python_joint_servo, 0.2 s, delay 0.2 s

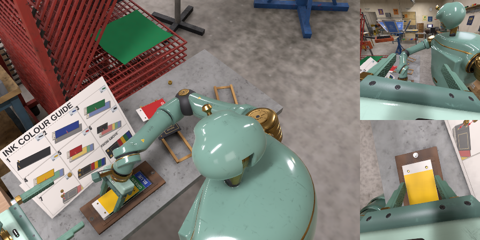R joints 74 20 -83 104 -141 79 -9, 454 48 44, 17 43 -89, 94 -35 1, 69. L joints 73 60 -34 96 -50 106 -101, 387 228 439, -35 -93 -7, -90 36 -23, 110. Torso joints 312. Base. Camera 8 410 1201, 27 -53 -80, -89 -45 0
right.servo_j([1.299, 0.355, -1.456, 1.817, -2.467, 1.376, -0.152])
right.gripper.move(0.069)
left.servo_j([1.280, 1.052, -0.586, 1.683, -0.880, 1.843, -1.769])
left.gripper.move(0.110)
torso.move(0.312)
base.move(0.000, 0.000, 0.000)

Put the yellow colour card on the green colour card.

right.servo_j([1.287, 0.355, -1.461, 1.808, -2.472, 1.364, -0.154])
right.gripper.move(0.059)
